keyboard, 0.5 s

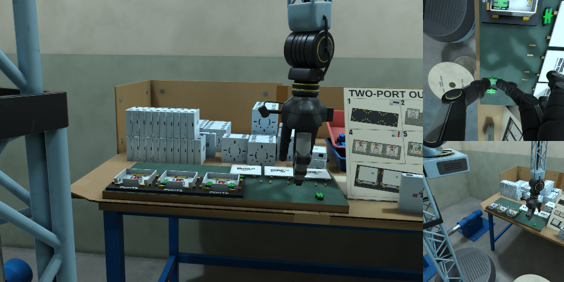R 208 255 856, -2 100 0, 13 0 99, 10, tips 0 -18 176, 30 112 166, 0 15 179, -30 113 166. Base. Camera 339, 0 21 98, 100 -1 0

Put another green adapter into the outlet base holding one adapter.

> a96 r6 w17 k3 e1 j6 x10 ring 0 -1 1
